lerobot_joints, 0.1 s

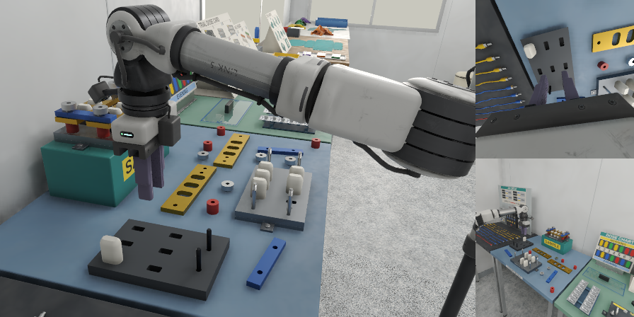R joints -59 102 84 76 80 99 -14, 798 199 131, 0 -1 -100, -8 -100 1, 28. Torso joints 597. Base. Camera 596 683 429, 13 -89 -44, -99 -16 4
{"j1.pos": -59.0, "j2.pos": 101.6, "j3.pos": 83.6, "j4.pos": 76.5, "j5.pos": 79.6, "j6.pos": 98.7, "j7.pos": -14.3, "grip.pos": 25, "t1.pos": 596.7, "forward.pos": 0.0, "left.pos": 0.0, "turn_left.pos": 0.0}

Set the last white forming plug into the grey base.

{"j1.pos": -54.0, "j2.pos": 101.1, "j3.pos": 85.6, "j4.pos": 63.9, "j5.pos": 81.9, "j6.pos": 98.5, "j7.pos": -6.2, "grip.pos": 25, "t1.pos": 596.7, "forward.pos": -0.2, "left.pos": -0.2, "turn_left.pos": 0.0}
